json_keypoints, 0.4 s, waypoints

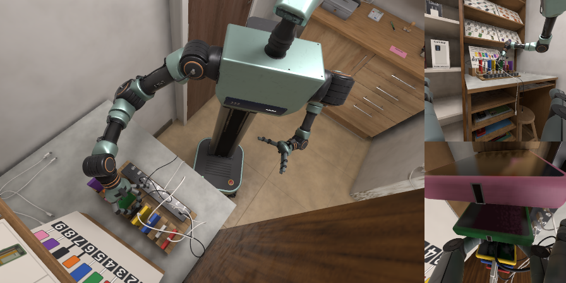R 526 -391 1002, 38 34 -86, -87 45 -21, 61, tips 0 -16 147, 12 104 128, -12 20 145. L 164 170 947, 56 -80 20, -81 -58 -5, 126, tips 0 96 132, 12 -103 128, -12 -103 128. Base. Camera 594 -164 1848, -44 4 -90, -15 98 12
{"right": {"points": [479.7, -431.7, 1105.6, 560.8, -409.5, 1010.9, 490.5, -373.0, 993.9], "thumb": [0.0, -16.1, 147.0], "index": [11.5, 103.6, 128.2], "middle": [-11.5, 20.1, 144.9]}, "left": {"points": [97.1, 266.4, 923.2, 104.7, 127.6, 943.9, 223.7, 212.1, 950.8], "thumb": [0.0, 96.1, 132.4], "index": [11.5, -103.3, 128.0], "middle": [-11.5, -103.3, 128.0]}, "base": [0.0, 0.0, 0.000]}

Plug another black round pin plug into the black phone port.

{"right": {"points": [479.3, -431.7, 1103.2, 558.8, -408.9, 1008.0, 491.7, -373.9, 991.9], "thumb": [0.0, -4.0, 142.6], "index": [11.5, 103.6, 128.3], "middle": [-11.5, 38.1, 147.2]}, "left": {"points": [97.7, 266.0, 923.1, 105.3, 127.3, 943.7, 224.3, 211.8, 950.6], "thumb": [0.0, 96.0, 132.5], "index": [11.5, -103.4, 127.9], "middle": [-11.5, -103.4, 127.9]}, "base": [-0.2, -0.3, 0.000]}
